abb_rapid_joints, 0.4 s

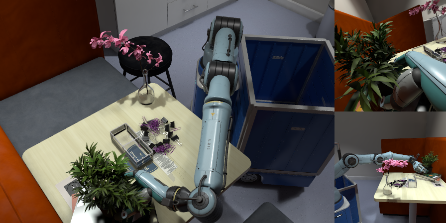R joints -84 55 31 17 -69 98 169, 590 833 815, 81 28 -52, 42 -90 16, 62, tips 19 11 148, 29 94 149, 8 87 148, -12 51 66, -26 50 60. Camera 426 1239 1625, 4 -68 -73, -100 -8 2
MoveAbsJ [-83.6,55.0,30.5,17.4,-68.6,97.7,169.1], vmax, fine, tool0;
g_MoveTo 62.4;
Set_thumb [19.5,10.6,148.0];
Set_index [28.8,94.3,149.5];
Set_middle [7.8,87.4,148.5];
Set_ring [-12.2,50.9,66.4];
Set_little [-26.1,49.9,60.5];

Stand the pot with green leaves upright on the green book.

MoveAbsJ [-84.0,53.8,31.7,18.0,-68.3,97.9,169.7], vmax, fine, tool0;
g_MoveTo 72.1;
Set_thumb [19.6,4.0,148.1];
Set_index [28.7,100.8,149.5];
Set_middle [7.9,93.6,148.6];
Set_ring [-12.6,50.5,66.5];
Set_little [-25.6,49.9,60.6];
